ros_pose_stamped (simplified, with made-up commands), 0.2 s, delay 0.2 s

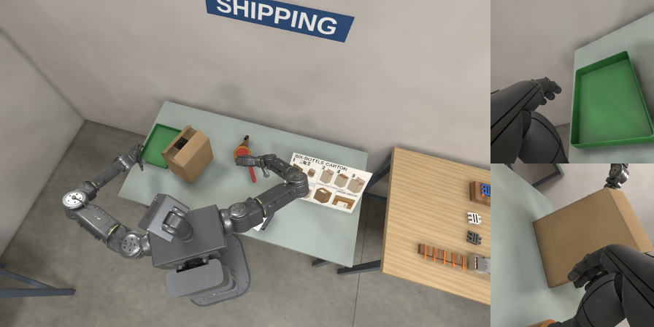R 460 -323 861, 45 25 -86, 14 93 35, 53, tips 13 6 104, 17 72 106, 3 72 105, -10 73 102, -23 74 92. L 597 209 944, -1 -11 -99, -99 11 -1, 81, tips 13 31 89, 18 -110 90, 3 -111 91, -11 -111 87, -26 -106 69. Base. Camera -185 -159 2370, 39 -11 -91, -26 -97 0
right_pose: {position: {x: 0.4601, y: -0.3232, z: 0.8606}, orientation: {x: 0.111, y: 0.957, z: 0.158, w: 0.217}}
right_gripper: {position: 0.0531}
right_thumb: {thumb_x: 0.0126, thumb_y: 0.0064, thumb_z: 0.1045}
right_index: {index_x: 0.0173, index_y: 0.0720, index_z: 0.1055}
right_middle: {middle_x: 0.0031, middle_y: 0.0722, middle_z: 0.1053}
right_ring: {ring_x: -0.0104, ring_y: 0.0729, ring_z: 0.1023}
right_little: {little_x: -0.0231, little_y: 0.0740, little_z: 0.0915}
left_pose: {position: {x: 0.5968, y: 0.2090, z: 0.9439}, orientation: {x: 0.665, y: -0.745, z: 0.038, w: 0.038}}
left_gripper: {position: 0.0806}
left_thumb: {thumb_x: 0.0128, thumb_y: 0.0315, thumb_z: 0.0887}
left_index: {index_x: 0.0176, index_y: -0.1099, index_z: 0.0898}
left_middle: {middle_x: 0.0032, middle_y: -0.1107, middle_z: 0.0907}
left_ring: {ring_x: -0.0109, ring_y: -0.1106, ring_z: 0.0873}
left_little: {little_x: -0.0262, little_y: -0.1056, little_z: 0.0690}
base: {forward: 0.0000, left: 0.0000, turn_left: 0.000}

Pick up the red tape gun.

right_pose: {position: {x: 0.4393, y: -0.3616, z: 0.8314}, orientation: {x: 0.012, y: 0.998, z: 0.044, w: 0.043}}
right_gripper: {position: 0.0533}
right_thumb: {thumb_x: 0.0128, thumb_y: 0.0064, thumb_z: 0.1052}
right_index: {index_x: 0.0173, index_y: 0.0727, index_z: 0.1055}
right_middle: {middle_x: 0.0031, middle_y: 0.0729, middle_z: 0.1053}
right_ring: {ring_x: -0.0104, ring_y: 0.0728, ring_z: 0.1023}
right_little: {little_x: -0.0231, little_y: 0.0734, little_z: 0.0919}
left_pose: {position: {x: 0.5971, y: 0.2092, z: 0.9436}, orientation: {x: 0.665, y: -0.745, z: 0.039, w: 0.039}}
left_thumb: {thumb_x: 0.0132, thumb_y: 0.0315, thumb_z: 0.0889}
left_middle: {middle_x: 0.0032, middle_y: -0.1107, middle_z: 0.0906}
left_ring: {ring_x: -0.0110, ring_y: -0.1107, ring_z: 0.0872}
left_little: {little_x: -0.0263, little_y: -0.1062, little_z: 0.0694}
